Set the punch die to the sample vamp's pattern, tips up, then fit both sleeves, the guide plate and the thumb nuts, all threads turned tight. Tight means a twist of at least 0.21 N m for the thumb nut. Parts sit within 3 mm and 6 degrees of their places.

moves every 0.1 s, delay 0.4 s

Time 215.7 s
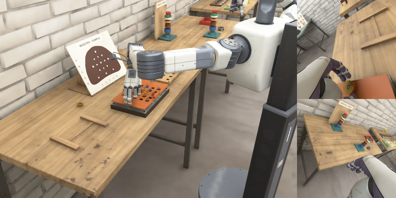C529 R630603685500600500477500597096t515488623i521606624m504606625r487607622l472604602e708593675 L480668544500600500509500600036t515479624i524428625m507427625r490460566l479461560e502604492

Lt499497500i500504500m500504500
Lt499500500i500504500m500504500
Lt500502500i500504500
Lt500502500i500504500m500504500
Li500504500m500504500
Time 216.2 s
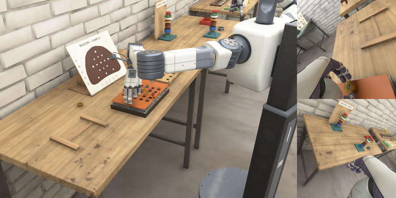C529 R630602685500600500477500597096t515488623i521606624m504606625r487607622l472604602e708593675 L480668544500600499510501600029t516476624i524431625m506431625r490460566l479461560e502604492

L500500500500501500500i500499500
L500500500500510500500t500498500i500501500m501500500
L500500501500523500500t501490498i499504499m500503499r500499498l500500498
L500500501501540500500t501485497i499507498m500505498r500500497
L500500500501552500500l501500497
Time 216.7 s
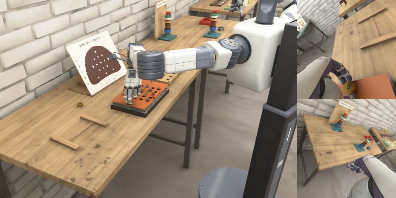C529 R630602685500600500477500597096t515488623i521606624m504606625r487607622l472604602e708593675 L480668544500600499511501599026t515477624i524436625m506436625r490460566l479461560e502604492

L500500500500560500500i499508498m500507497r500500497
L500500500500564500500r500500497l501499497
L500500500500565500500t500486496i499509497m500508497
L501500500500565500500t500483496i499510497m500509497r500500497l500500498e553520448
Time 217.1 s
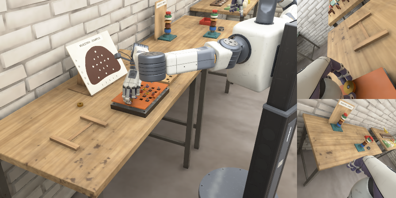C529 R630603685500600500477500597096t515488623i521606624m504606625r487607622l472604602e708593675 L480668544500600500538500593023t516474624i524436625m506436625r490460565l479461558e504605488

L501500500500562501500t501481495r500499497l500500498
L501500501500558501500i498510497l500500498
L501500500501553500500t501482495m499510496r500499497l500499498
L501500500501550500500l500499498
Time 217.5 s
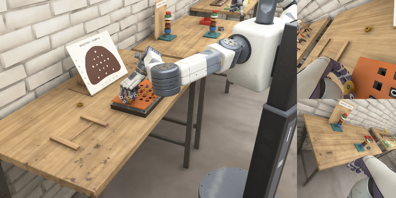C529 R630602685500600500477500597096t515488623i521606624m504606625r487607622l472604602e708593675 L480668544501600500593499536023t516474624i524437625m506436625r490460561l479460555e517610471

L500500500501547499500e514498492
L500500500501545499500r500499499l500499499
L500500499501544499500
L500500499501545499500e491502505
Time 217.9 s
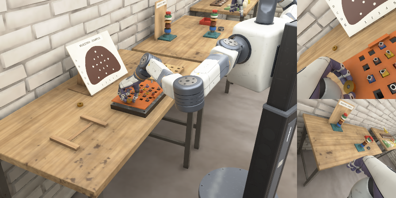C529 R630602684500600500477500597096t515488623i521606624m504606625r487607622l472604602e708593675 L480668544500600499591500460022t515473624i524437625m506436625r490459558l479460553e534615457

L500500499500547499500i498511497r500498499
L500500499500551499500
L501501499500555499500
L501501499500559499500
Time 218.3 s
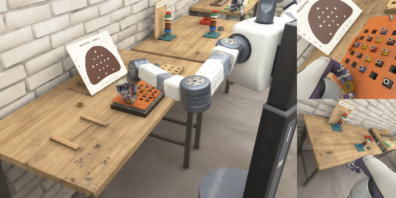C529 R630602685500600500477500597096t515488623i521606624m504606625r487607622l472604602e709593675 L480668544500600499552500414022t515473624i524436625m506436625r490458557l478459551e537613455

L500500499500563498500
L500500499499565498500
L500500499499566498500
L500500499499566499500
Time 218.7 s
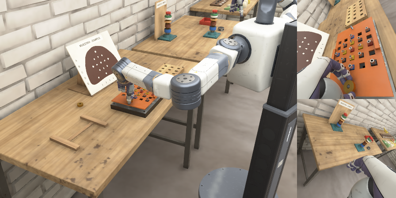C529 R630602685500600500477500597096t515488623i521606624m504606625r487607622l472604602e708593675 L480668544499600499488499401022t515473624i524436626m506436625r490457556l478458551e529613461

Re499500500 L500500499499566499500e469488545
L500500499499566499500
L500500499499565499500
L500500499499564500500
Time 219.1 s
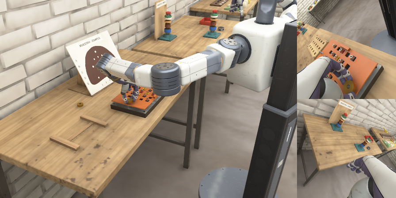C529 R630603685500600500477500597096t515488623i521606624m504606625r487607622l472604602e708593675 L480668544499600500418499442022t515473624i524436626m506436625r490457556l478458551e513609475

L500500500499561500500t501486496i499509497m500507497e491492521
L500500500499554500500t501488497i499507498m500506498
L499500500499541500500t501486496i499508497
L500500500500523500500t501487497i498507498
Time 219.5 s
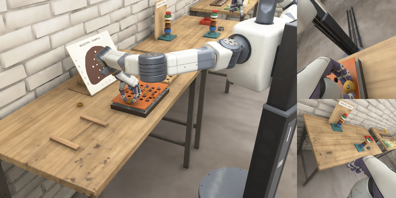C529 R630603685500600500477500597096t515488623i521606624m504606625r487607622l472604602e708593675 L480668544500600501403499525022t515474624i524437626m506437625r490457556l478458551e503605490

L500500500500509500500
hold
hold
L500500500500499499500t501488497i499507498
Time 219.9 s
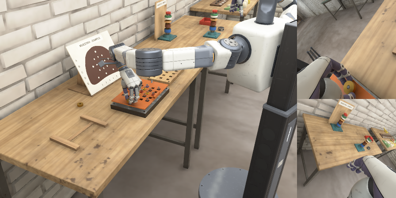C529 R630603685500600500477500597096t515488623i521606624m504606625r487607622l472604602e708593675 L480668544500600500444500583022t515474624i524437625m506437625r490457556l478458551e501603496

L500500500500496500500t500495499i500503499m500502499
L500500500500486500500t500501500i500499500m500499500
L500500500500473500500t500503500i500497500m500497500
L500500500500457500500t501504500i499495500m500496500
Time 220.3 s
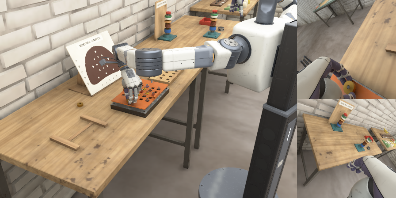C529 R630602685500600500477500597096t515488623i521606624m504606625r487607622l472604602e708593675 L480668544500600500450500587022t515474624i523437625m506437625r490457556l478458551e501603496

L500500500500445500500t501506500i500491500m500492500r500501502l500501502
L500500500500439500500t500502500i500493500m500494500r500502506l500501503
L500500500501436500500i500496500r500502504l501503504
L500500500501435500500r500503504l501501505
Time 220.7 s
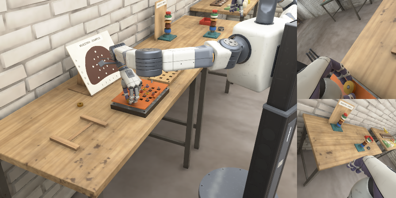C529 R630602685500600500477500597096t515488623i521606624m504606625r487607622l472604602e708593675 L480668544500600500436500577026t514476624i524435626m506435625r490457556l478458551e501604496

L500500500501435500500t500499500r500502504
L500500500500435500500l500500503
L501500500500435500500e537511455
L501499500501435501500m501500500r500500502l500500502e542515455
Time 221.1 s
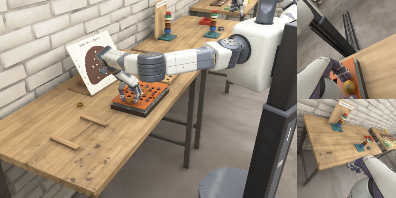C529 R630602685500600500477500597096t515488623i521606624m504606625r487607622l472604602e708593675 L480669544500600499401500511037t515480624i523427626m506428625r490459560l478460554e504606489

L500500500501436501500
L500500500501438501500r500499501e544514464
L500500500501441501500r500499501
L501499501501446501500
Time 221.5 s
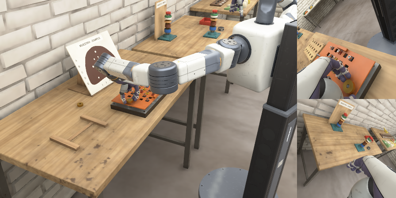C529 R630603685500600500477500597096t515488623i521606624m504606625r487607622l472604602e708593675 L480669544500600499427499431036t515479624i523427626m506428625r490461564l478461558e515609473

L501500501501451501500
L500499501500454501500e516498490
L500499501500455500500e509504495
L500499501501455500500
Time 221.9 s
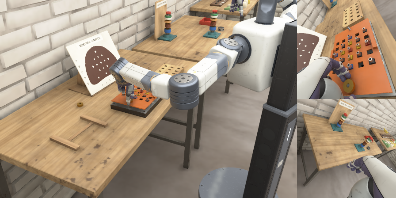C529 R630602684500600500477500597096t515488623i521606624m504606625r487607622l472604602e708593675 L480669544501600499501499400036t515479624i523427626m507428625r490460565l478461560e531614460

L500500500501454500500e494505505
L500501500500452500500
L499500500500448501500
L499500501500443500500
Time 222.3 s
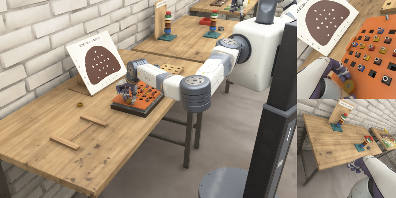C529 R630603685500600500477500597096t515488623i521606624m504606625r487607622l472604602e708593675 L480669544500600499560499420036t515479624i523427626m507428625r490460566l478461560e538614455

L499500501500440500500
L499500500499437500500
L500501499499434500500
L500500500499434499500
